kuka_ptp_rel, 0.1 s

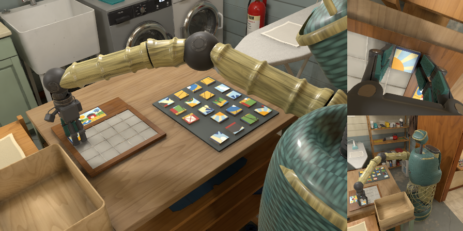R joints 108 -10 58 49 128 78 -38, 886 244 35, 0 0 -100, 100 -4 0, 62. Torso joints 518. Base. Camera -112 534 794, 64 -48 -59, -65 -76 -8

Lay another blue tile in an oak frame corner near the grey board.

PTP_REL {A1 0.71, A2 0.76, A3 0.07, A4 1.17, A5 0.16, A6 0.01, A7 1.11}
